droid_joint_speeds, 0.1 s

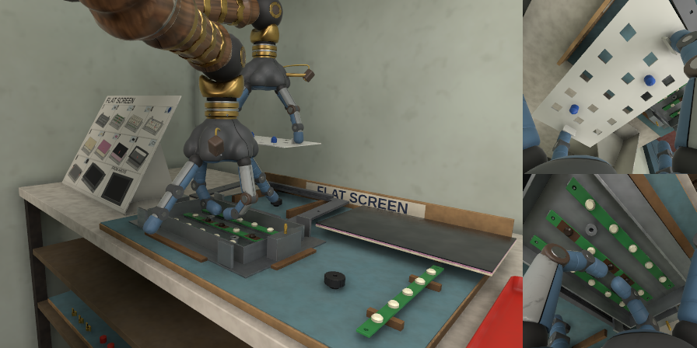R joints -2 10 -36 77 6 -85 -58, 528 30 824, 1 0 -100, -8 100 0, 15, tips 0 -18 161, 144 0 159, 0 16 161, -141 0 162. L joints -7 30 2 65 -1 -95 99, 756 177 958, 0 0 -100, 8 -100 0, 195, tips 0 112 177, 140 0 161, 0 -117 174, -139 0 161. Torso joints 639. Camera 145 -500 1026, 66 73 -18, 75 -67 2

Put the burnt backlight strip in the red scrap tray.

[-0.01, 0.00, 0.00, -0.07, 0.00, 0.07, 0.00, 0.93, 0.000, -0.040, 0.035, 0.058, 0.000, -0.047, 0.000, 0.059, 0.051, -0.033, 0.000, -0.017, 0.00, 0.00, 0.00, 0.00, 0.00, 0.00, 0.00, 0.00, 0.000, 0.000, 0.000, 0.000, 0.000, 0.000, 0.000, 0.000, 0.000, 0.000, 0.000, 0.000, 0.000]
